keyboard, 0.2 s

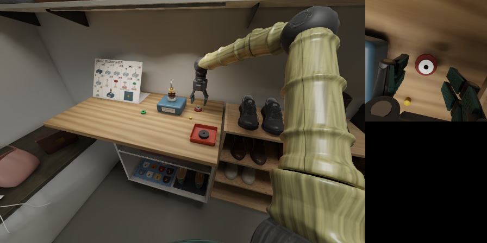R 108 434 825, 0 100 0, 94 0 -33, 74. Head -27 36. Camera 502, 0 59 81, 100 0 0

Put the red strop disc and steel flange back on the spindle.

> f11
